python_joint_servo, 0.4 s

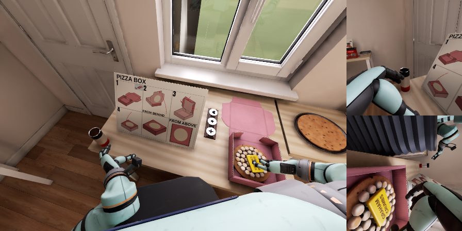R joints -59 45 26 126 120 -55 -109, 162 -410 946, 57 -12 -81, 20 98 0, 39, tips 12 5 96, 13 76 98, 5 37 56. L joints -2 23 -59 143 -8 -129 160, 291 134 1011, 66 -24 -71, -47 -87 -14, 81, tips 13 10 103, 18 -89 104, 3 -89 105. Torso joints 359. Base. Head -12 52. Camera 76 -17 1481, 58 -13 -80, -21 -98 0
right.servo_j([-1.037, 0.788, 0.454, 2.203, 2.095, -0.969, -1.898])
right.gripper.move(0.039)
right.move_thumb(0.012, 0.005, 0.096)
right.move_index(0.013, 0.076, 0.098)
right.move_middle(0.005, 0.037, 0.056)
left.servo_j([-0.041, 0.395, -1.035, 2.494, -0.144, -2.248, 2.794])
left.gripper.move(0.081)
left.move_thumb(0.013, 0.010, 0.103)
left.move_index(0.018, -0.089, 0.104)
left.move_middle(0.003, -0.089, 0.105)
torso.move(0.359)
base.move(0.000, 0.000, 0.000)
head.move(-0.209, 0.908)

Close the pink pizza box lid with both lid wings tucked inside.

right.servo_j([-1.021, 0.775, 0.614, 2.270, 2.144, -1.109, -1.721])
right.gripper.move(0.040)
right.move_thumb(0.013, 0.003, 0.098)
right.move_index(0.013, 0.076, 0.099)
right.move_middle(0.005, 0.036, 0.062)
left.servo_j([-0.041, 0.394, -1.035, 2.497, -0.144, -2.250, 2.793])
